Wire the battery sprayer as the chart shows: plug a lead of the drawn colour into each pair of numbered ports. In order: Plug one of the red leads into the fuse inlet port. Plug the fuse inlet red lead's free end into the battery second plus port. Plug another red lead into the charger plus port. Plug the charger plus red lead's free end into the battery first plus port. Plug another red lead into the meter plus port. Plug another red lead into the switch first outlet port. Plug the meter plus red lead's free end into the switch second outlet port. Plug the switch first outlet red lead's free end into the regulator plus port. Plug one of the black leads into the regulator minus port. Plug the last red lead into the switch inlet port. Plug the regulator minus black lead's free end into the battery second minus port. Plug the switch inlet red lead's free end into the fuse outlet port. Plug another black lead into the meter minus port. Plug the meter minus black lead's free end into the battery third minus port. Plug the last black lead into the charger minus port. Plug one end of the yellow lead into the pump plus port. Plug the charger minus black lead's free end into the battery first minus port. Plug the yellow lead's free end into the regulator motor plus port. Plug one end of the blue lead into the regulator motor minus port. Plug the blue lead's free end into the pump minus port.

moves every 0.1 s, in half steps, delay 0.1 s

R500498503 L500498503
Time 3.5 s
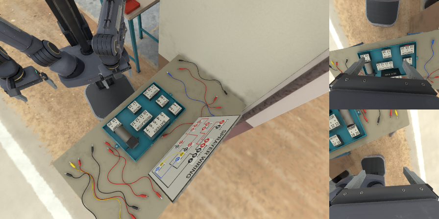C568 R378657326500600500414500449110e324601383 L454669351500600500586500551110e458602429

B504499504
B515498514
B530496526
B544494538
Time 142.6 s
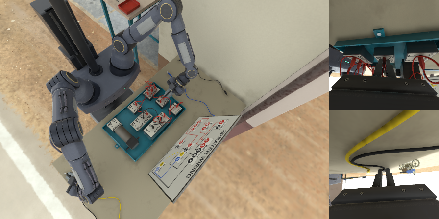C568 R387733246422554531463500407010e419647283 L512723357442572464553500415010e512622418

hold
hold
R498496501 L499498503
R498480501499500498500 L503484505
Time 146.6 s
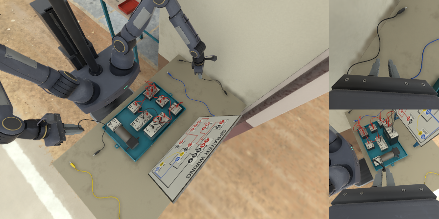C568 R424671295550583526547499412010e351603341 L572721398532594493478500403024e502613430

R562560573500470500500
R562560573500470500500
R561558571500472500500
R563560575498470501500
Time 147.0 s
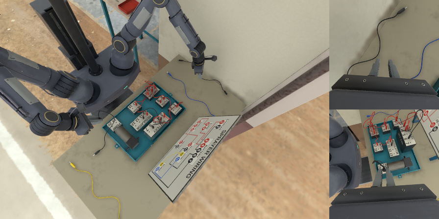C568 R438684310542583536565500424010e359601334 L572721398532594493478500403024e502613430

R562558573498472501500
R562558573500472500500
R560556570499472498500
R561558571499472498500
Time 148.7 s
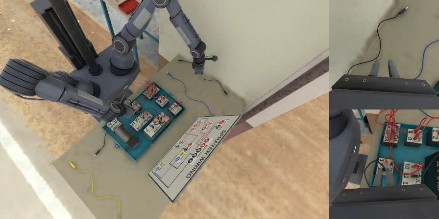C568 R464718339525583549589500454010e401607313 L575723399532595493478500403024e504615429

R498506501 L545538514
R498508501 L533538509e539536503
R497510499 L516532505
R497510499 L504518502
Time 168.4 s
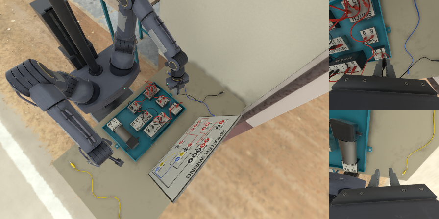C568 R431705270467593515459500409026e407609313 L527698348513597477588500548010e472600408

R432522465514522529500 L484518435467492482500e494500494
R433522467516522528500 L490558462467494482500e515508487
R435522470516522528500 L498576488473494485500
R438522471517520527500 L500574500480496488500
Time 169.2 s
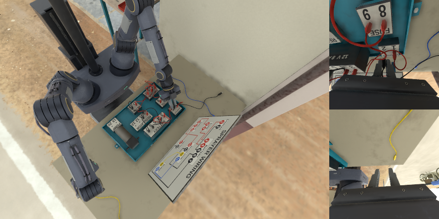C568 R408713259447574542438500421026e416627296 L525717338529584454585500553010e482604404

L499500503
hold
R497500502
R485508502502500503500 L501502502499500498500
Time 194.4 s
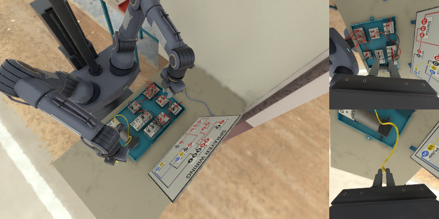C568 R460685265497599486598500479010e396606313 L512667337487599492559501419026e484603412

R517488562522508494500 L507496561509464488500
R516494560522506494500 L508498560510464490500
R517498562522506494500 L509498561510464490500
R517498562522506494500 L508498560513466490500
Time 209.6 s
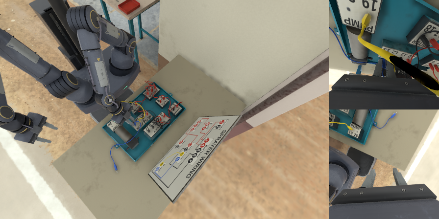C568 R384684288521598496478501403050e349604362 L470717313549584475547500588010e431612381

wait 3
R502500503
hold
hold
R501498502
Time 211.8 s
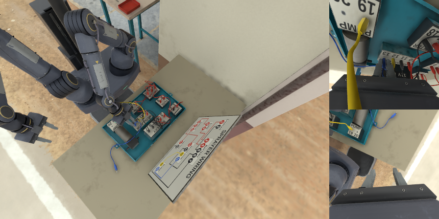C568 R384684288521598496478501403050e349604362 L469720313550583474547500588010e428614379

L501518502
L501522502501500502500
L501522502
L501520502
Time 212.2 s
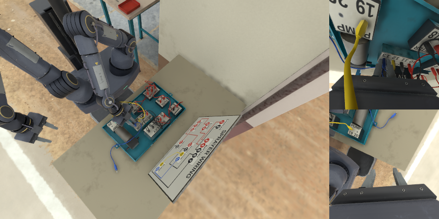C568 R384684288521598496478500403050e349604362 L469722313550583474547500588010e427615378

hold
hold
L502518503
L502510503
L502500503
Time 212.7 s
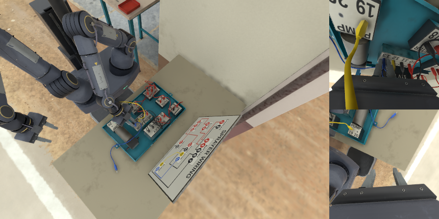C568 R384684288521598496478501402050e349604362 L469722313551582474547500588010e427615378

L502498503
hold
hold
hold
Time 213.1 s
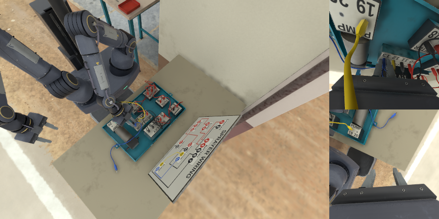C568 R384684288521598496478501403050e349604362 L469722312549583474547500588010e428614378

L501498502500498500510
L501498502500498500507
hold
hold
hold
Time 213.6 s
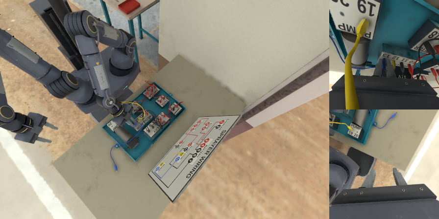C568 R384684288521598496478501403050e349604362 L470722313549583475546500589016e428614378

hold
L499498503
L492494507
L485488511
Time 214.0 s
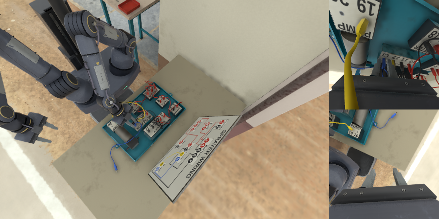C568 R384684288521598496478501402050e349604362 L469722313549583475546500589017e428614378

L479482512
L475482509
L476484498
L477486483
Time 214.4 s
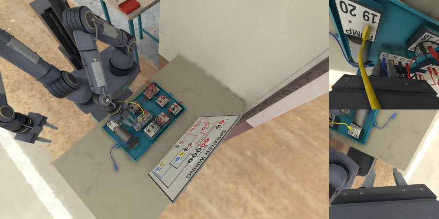C568 R384684288521598496478501403050e349604362 L465719314549583475546500589017e427612382

L478486464
L476488449
L478486437
L483484429
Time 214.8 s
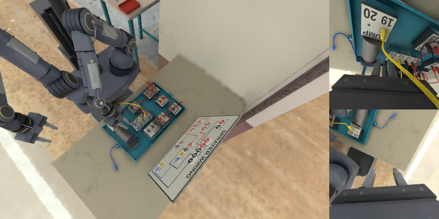C568 R384684288521598496478501403050e349604362 L460716306549583475546500589017e427615377

L489478432
L498474439
L502474455
L505480472
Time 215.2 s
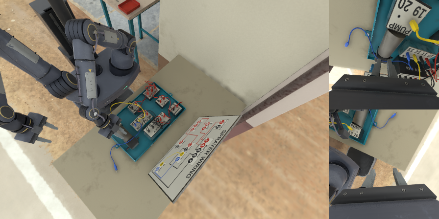C568 R384684288521598496478501403050e349604362 L458711292549583475546499589017e429619371

L504490486
hold
L501498502
hold
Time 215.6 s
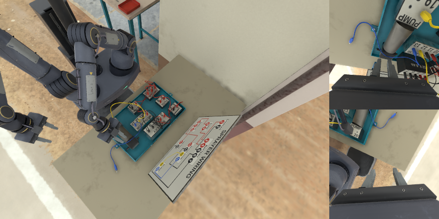C568 R384684288521598496478501403050e349604362 L459709289549583475546500589017e430620370

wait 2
R506506494500490504476 L500480504498504501533
R513512486500480509500 L501460506499508503500
R518514483500472512500 L506438510502512503500
R518516483499468514500 L512420516503518505500
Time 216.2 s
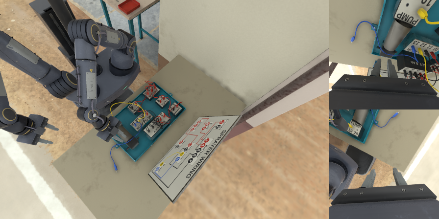C568 R386686286517599498487500401050e350603355 L459704289547584473550500587017e433615375

R516514484500466516500 L518408524503522505500
R516514484500464516500 L523402533503524505500
R516514484499464514500 L530414545506524506500
R516516484496466514500 L542428559506524506500
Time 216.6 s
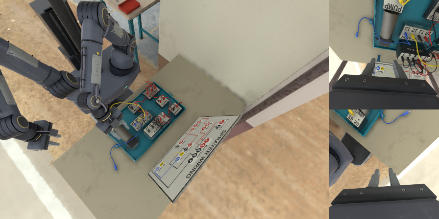C568 R390690282506600501513500401026e354601345 L463685295539586467563501578050e446604389

R516516484494466515500 L553452573506524506500
R516514484494466515500 L562476585506526506500
R515514482493464513500 L562490589507526505500
R515514482493466513500 L564494588506524503500
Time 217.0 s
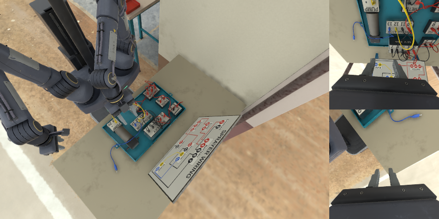C568 R393693278495600498538500407026e358601338 L474676310529589465577501564050e460598407

R514516485493466513500 L562496589506524503500
R516514484491466512500 L565498590507524505500
R516514484491464512500 L565498590507524505500
R516514484491464512500 L566498592508524502500
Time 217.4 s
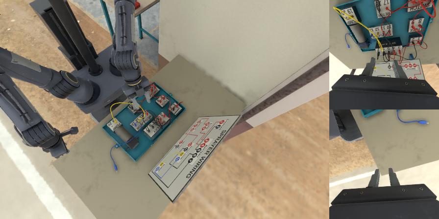C568 R396697274487599491560500420026e361601332 L488676329519591465587501550050e470598426

R513516483490466510500 L563500591508526502500
R513516483487466510500 L565500590508526502500
R515514482487464510500 L565500590508526502500
R515514482488464507500 L564500588508526502500
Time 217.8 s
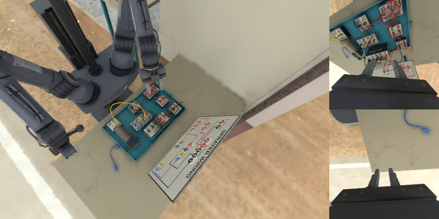C568 R400700270483596479579500438026e364601329 L502676347511594467595500533050e472600440

R513516483488466507500 L563500591507526501500
R513514483488466507500 L562500589509526500500
R516514484485464506500 L566498592509526500500
R515514482484466504500 L564500588509526500500
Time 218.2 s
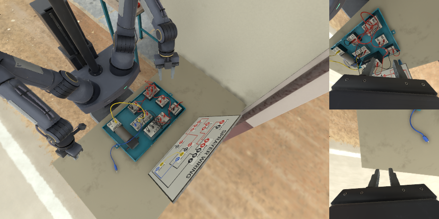C568 R403704266485593467592501460026e366602327 L515676366504595470599500514050e471602448

R515516482486466503500 L564510588509526500500
R515516482486466503500 L561524583509526500500
R515516482485464502500 L551544570509524500500
R513516483485466502500 L537556553506520499500
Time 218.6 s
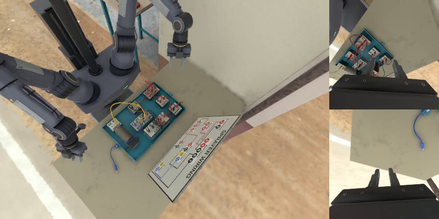C568 R407707262493588454599500485026e367602325 L529680384499597476600500496050e472601445

R512516481484466500500 L523550537505514497500
R514514480486466499500 L514534524503508498500
R512514481486464499500 L507518512
R512514481485464497500
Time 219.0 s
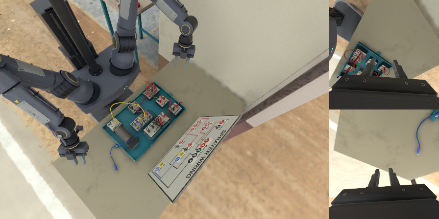C568 R410711257506583444599500510026e369602323 L534689391497598479599500487050e474601441

R513514483486466496500
R513512486486470496500
R514512485489472497500
R515514482491476496500
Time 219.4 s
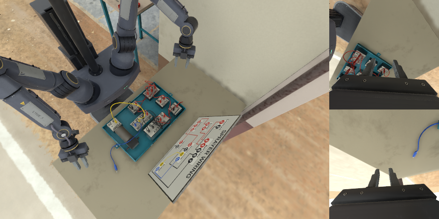C568 R413714254521577440594500533026e370604318 L534689391497598479599500487050e474601441

R511510487494484497500
R504502495
R500496500497498499500
hold
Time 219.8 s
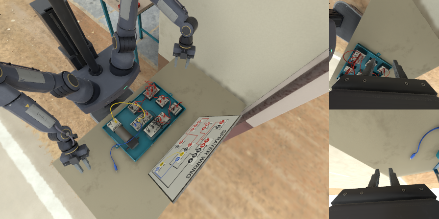C568 R415716252528575439591500542026e369605315 L534689391497598479599500487050e474601441

hold
hold
hold
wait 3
R512504505
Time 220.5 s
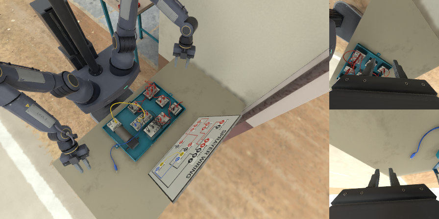C568 R415716252528574439591500542026e369606315 L534689391497598479599500487050e474601441

R530510508497502499500
R552516510494502497500
R570518514491504496500e538526446
R585522516491506496500
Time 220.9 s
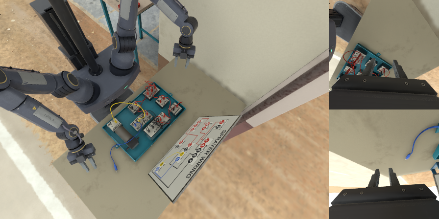C568 R425719253528571436591500541026e374609308 L534689391497598479599500487050e474601441

R593526519490506494500
R588530517490504494500
R571534513491504496500
R544532505492504498500
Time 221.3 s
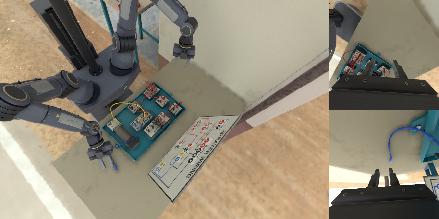C568 R443726256528566430593500537026e390618295 L534689391497598479599500487050e474601441

R522532499
R508520498
hold
R498498501
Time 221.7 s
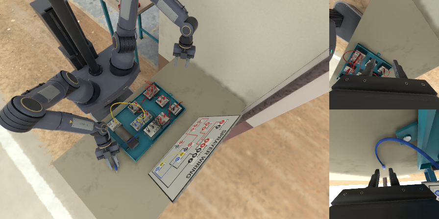C568 R446730256527565429593500536026e395623291 L534689391497598479599500487050e474601441

hold
R498500501
R501506497505496502500
R502512495511494503500
R500512496508496502500
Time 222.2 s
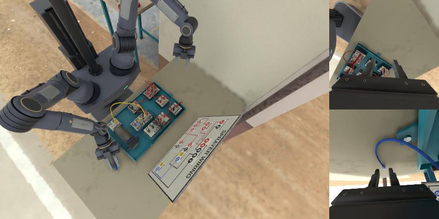C568 R446731256528567431593500538026e394623291 L534689391497598479599500487050e474601441

R497512499
hold
hold
hold
